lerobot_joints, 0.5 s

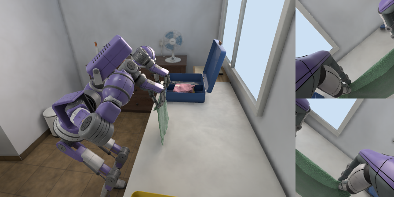R joints 140 44 -64 121 76 -100 65, 489 -110 260, 12 0 -99, 99 11 12, 0, tips 16 40 125, 22 53 126, 2 49 125, -13 47 121. L joints 147 38 -73 120 77 -98 74, 486 65 260, 13 0 -99, -99 9 -13, 0, tips 14 -36 125, 21 -52 126, 1 -50 125, -13 -47 122. Torso joints 290. Base. Camera 631 -801 690, -24 84 -49, 97 23 -7
{"right_j1.pos": 140.1, "right_j2.pos": 44.2, "right_j3.pos": -64.4, "right_j4.pos": 120.9, "right_j5.pos": 76.0, "right_j6.pos": -100.5, "right_j7.pos": 65.3, "right_grip.pos": 0, "right_thumb_x.pos": 15.6, "right_thumb_y.pos": 40.1, "right_thumb_z.pos": 124.9, "right_index_x.pos": 22.1, "right_index_y.pos": 53.3, "right_index_z.pos": 126.4, "right_middle_x.pos": 1.8, "right_middle_y.pos": 49.1, "right_middle_z.pos": 125.0, "right_ring_x.pos": -12.9, "right_ring_y.pos": 47.0, "right_ring_z.pos": 121.4, "left_j1.pos": 146.9, "left_j2.pos": 37.7, "left_j3.pos": -72.8, "left_j4.pos": 119.6, "left_j5.pos": 76.6, "left_j6.pos": -97.9, "left_j7.pos": 73.6, "left_grip.pos": 0, "left_thumb_x.pos": 14.4, "left_thumb_y.pos": -36.4, "left_thumb_z.pos": 125.3, "left_index_x.pos": 21.4, "left_index_y.pos": -51.6, "left_index_z.pos": 126.0, "left_middle_x.pos": 1.4, "left_middle_y.pos": -50.5, "left_middle_z.pos": 125.3, "left_ring_x.pos": -12.6, "left_ring_y.pos": -46.9, "left_ring_z.pos": 121.8, "t1.pos": 290.0, "forward.pos": 0.0, "left.pos": 0.0, "turn_left.pos": 0.0}

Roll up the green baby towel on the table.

{"right_j1.pos": 133.6, "right_j2.pos": 41.7, "right_j3.pos": -57.3, "right_j4.pos": 120.5, "right_j5.pos": 73.1, "right_j6.pos": -105.4, "right_j7.pos": 63.6, "right_grip.pos": 0, "right_thumb_x.pos": 19.9, "right_thumb_y.pos": 78.7, "right_thumb_z.pos": 104.0, "right_index_x.pos": 19.3, "right_index_y.pos": 29.7, "right_index_z.pos": 115.1, "right_middle_x.pos": 4.5, "right_middle_y.pos": 39.3, "right_middle_z.pos": 119.1, "right_ring_x.pos": -12.8, "right_ring_y.pos": 47.8, "right_ring_z.pos": 121.9, "left_j1.pos": 139.6, "left_j2.pos": 35.5, "left_j3.pos": -65.1, "left_j4.pos": 119.1, "left_j5.pos": 73.1, "left_j6.pos": -103.8, "left_j7.pos": 71.6, "left_grip.pos": 0, "left_thumb_x.pos": 19.8, "left_thumb_y.pos": -76.3, "left_thumb_z.pos": 104.7, "left_index_x.pos": 18.3, "left_index_y.pos": -26.5, "left_index_z.pos": 114.0, "left_middle_x.pos": 4.8, "left_middle_y.pos": -39.5, "left_middle_z.pos": 119.1, "left_ring_x.pos": -12.6, "left_ring_y.pos": -46.9, "left_ring_z.pos": 121.8, "t1.pos": 304.9, "forward.pos": -0.1, "left.pos": -0.1, "turn_left.pos": 0.0}
